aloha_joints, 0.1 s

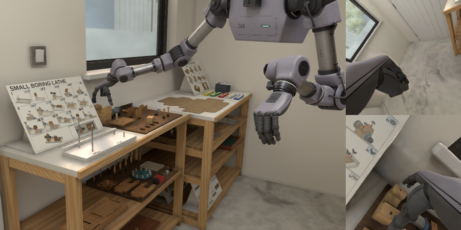R joints 5 44 60 16 -48 55, 408 -727 118, 0 0 -100, 49 -87 0, 96, tips 15 -12 123, 26 105 124, 5 106 125, -11 40 66, -27 37 60. L joints -20 10 135 0 -80 0, 345 321 213, -3 16 -99, -100 5 4, 0, tips 15 -41 124, 21 -52 125, 5 -50 125, -11 -51 122, -29 -52 109. Torso joints 787. Base. Camera 1068 859 493, -56 -79 -25, -82 57 4
[-0.351, 0.176, 2.359, 0.001, -1.396, 0.001, 0.00, 0.015, -0.041, 0.124, 0.021, -0.052, 0.125, 0.005, -0.050, 0.125, -0.011, -0.051, 0.122, -0.029, -0.052, 0.109, 0.094, 0.774, 1.048, 0.272, -0.846, 0.960, 1.00, 0.015, -0.012, 0.123, 0.026, 0.105, 0.124, 0.005, 0.106, 0.125, -0.011, 0.040, 0.066, -0.027, 0.037, 0.060, 0.787, 0.000, 0.000, 0.000]

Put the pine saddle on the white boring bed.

[-0.351, 0.176, 2.359, 0.002, -1.396, 0.001, 0.00, 0.015, -0.044, 0.122, 0.021, -0.049, 0.125, 0.005, -0.049, 0.125, -0.011, -0.051, 0.122, -0.029, -0.052, 0.109, 0.150, 0.724, 0.953, 0.217, -0.789, 0.943, 1.00, 0.016, -0.012, 0.123, 0.026, 0.105, 0.125, 0.005, 0.107, 0.126, -0.011, 0.040, 0.066, -0.027, 0.037, 0.060, 0.787, 0.000, 0.000, 0.000]
